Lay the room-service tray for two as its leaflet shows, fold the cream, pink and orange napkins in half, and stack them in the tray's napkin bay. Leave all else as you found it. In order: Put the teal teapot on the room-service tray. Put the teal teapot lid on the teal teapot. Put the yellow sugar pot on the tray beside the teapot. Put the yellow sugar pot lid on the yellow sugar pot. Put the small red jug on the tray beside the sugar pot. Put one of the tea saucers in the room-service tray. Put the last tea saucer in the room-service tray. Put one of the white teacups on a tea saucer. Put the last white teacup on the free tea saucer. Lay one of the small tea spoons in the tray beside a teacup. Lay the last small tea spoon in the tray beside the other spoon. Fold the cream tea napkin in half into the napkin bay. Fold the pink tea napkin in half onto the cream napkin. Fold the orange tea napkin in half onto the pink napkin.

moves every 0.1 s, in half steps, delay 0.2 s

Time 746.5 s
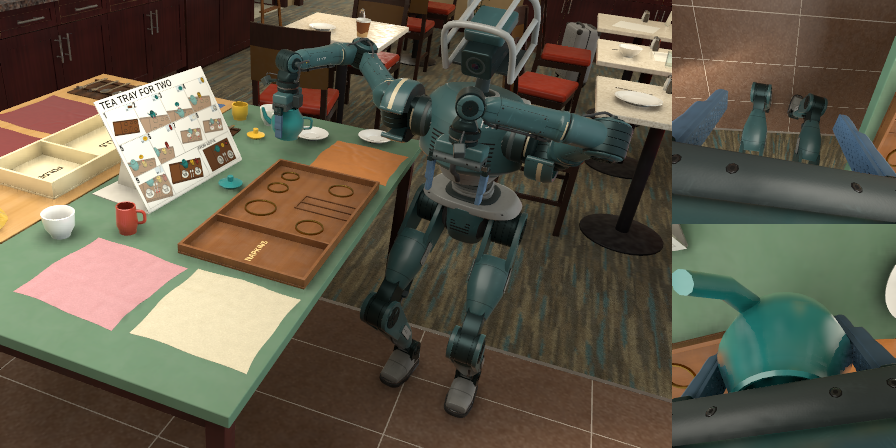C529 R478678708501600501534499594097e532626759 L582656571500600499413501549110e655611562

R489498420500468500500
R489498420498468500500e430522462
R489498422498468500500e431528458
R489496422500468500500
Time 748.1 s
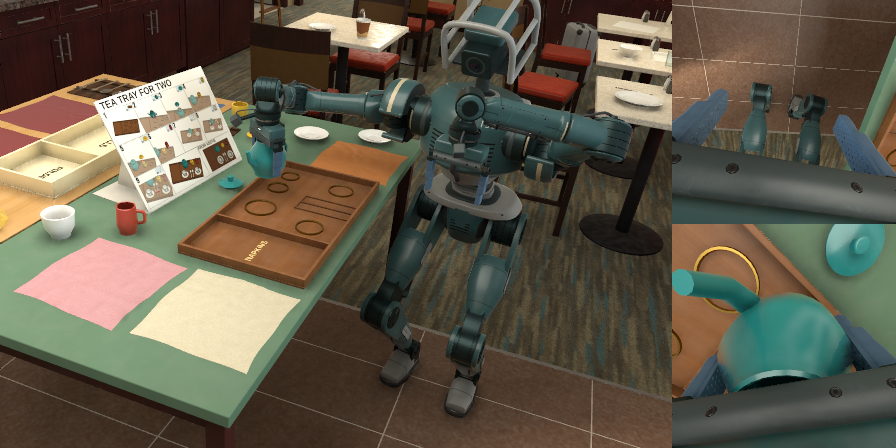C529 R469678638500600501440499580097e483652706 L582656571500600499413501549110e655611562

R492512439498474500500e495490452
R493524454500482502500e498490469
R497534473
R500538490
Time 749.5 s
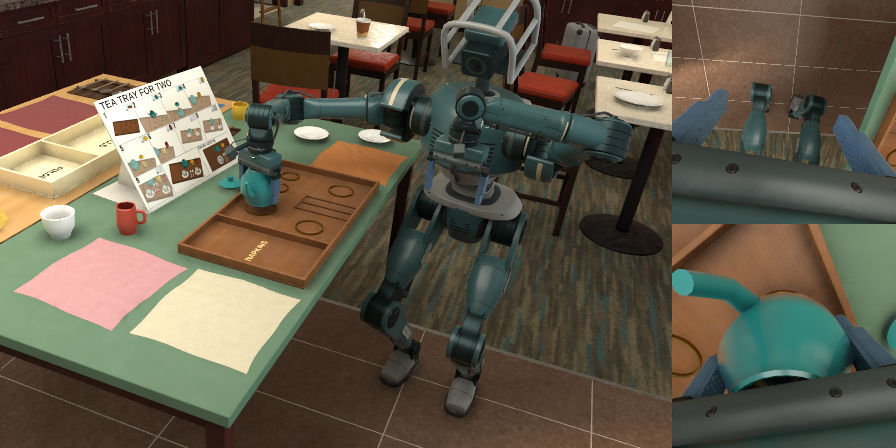C529 R467689619499600501421499562097e481652690 L582656571500600499413501549110e655611562

R504508501
R502508500
R500506500
R500504500
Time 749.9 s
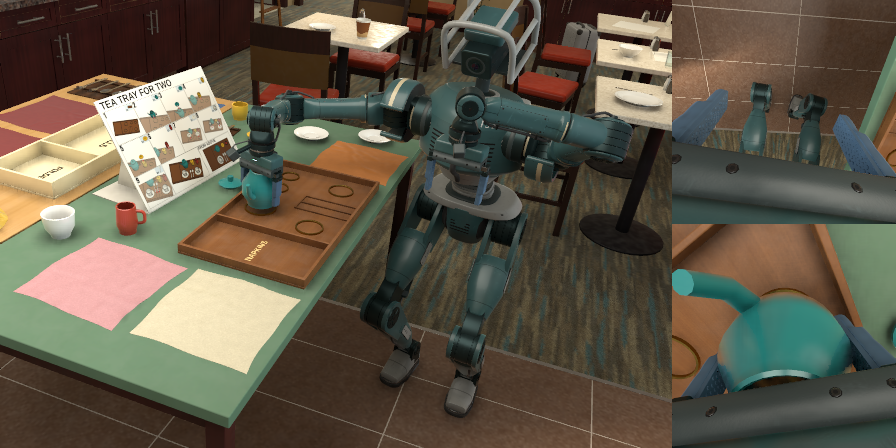C529 R468691619499600500421499562097e481653691 L582656571500600499413501549110e655611562

R500504500
R500504500
R500504500
R500504500
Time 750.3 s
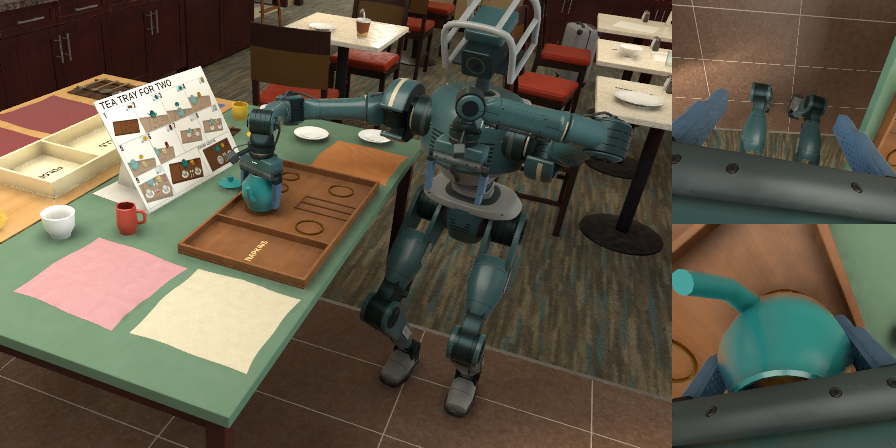C529 R468693620500600501421499562097e481653691 L582656571500600499413501549110e655611562

R500502500
R500502500
R500502500
R502502500
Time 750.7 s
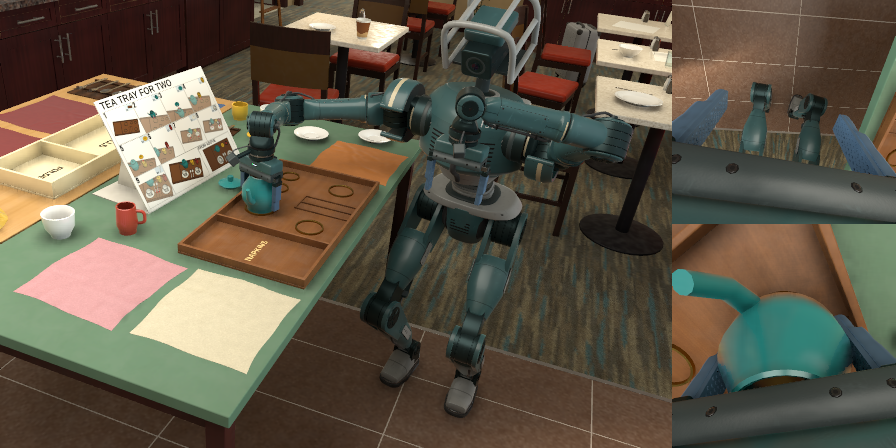C529 R467694619499600500421499562097e481654691 L582656571500600499413501549110e655611562

R502502500
R500504500
R500498500
hold
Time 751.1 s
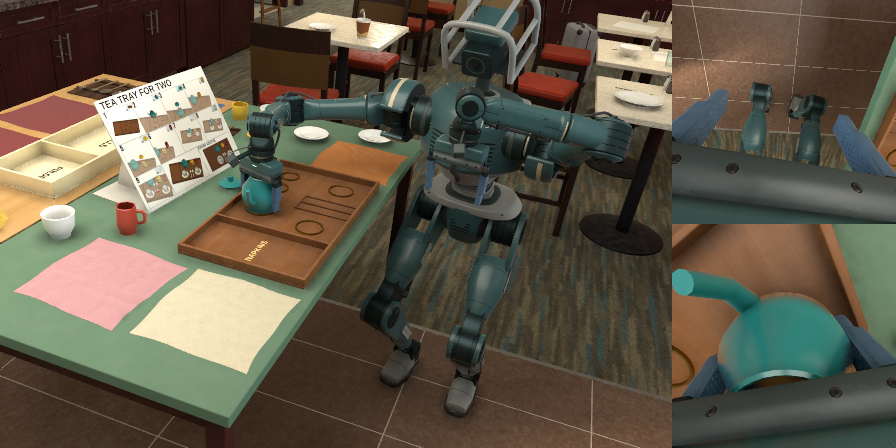C529 R468695619500600500421499562097e481654692 L582656571500600499413501549110e655611562

hold
hold
hold
hold
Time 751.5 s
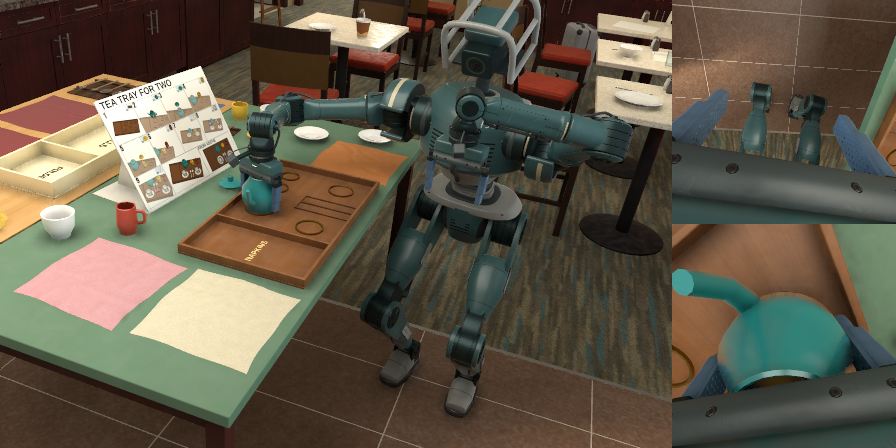C529 R468695619500600500421499562097e481654692 L582656571500600499413501549110e655611562

R500500500500500500513
hold
hold
hold
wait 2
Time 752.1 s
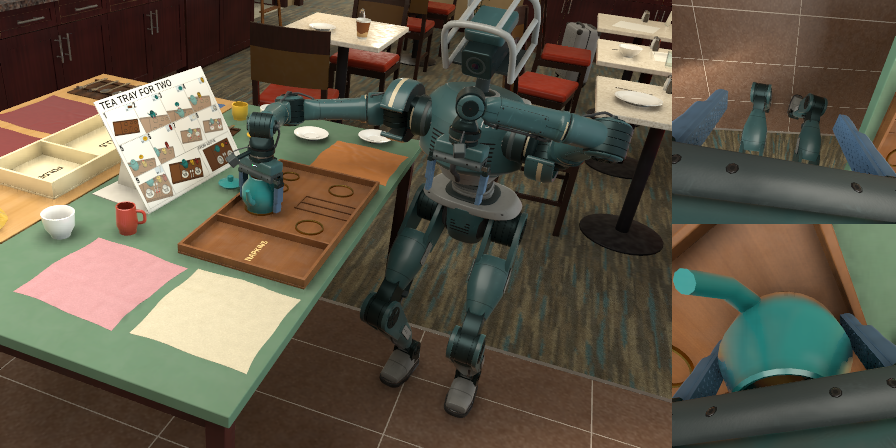C529 R468695619500600500421499562110e481654692 L582656571500600499413501549110e655611562

R502488500
R502474500
R500456500
R498440500
R500426500
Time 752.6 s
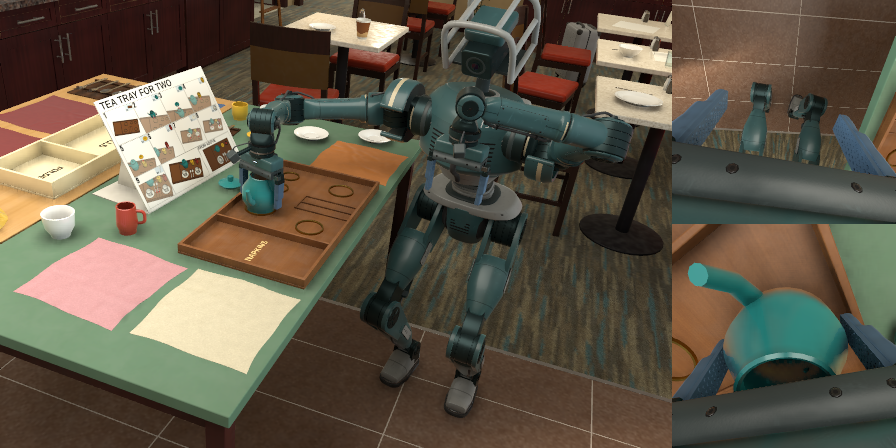C529 R468691620500600501421499562110e481653691 L582656571500600499413501549110e655611562

R500422502500500500495e498464491
R491426513500504500500e500452502 Le500500500
R480436527500508500492e501456515
R466464546500516500500e502478531
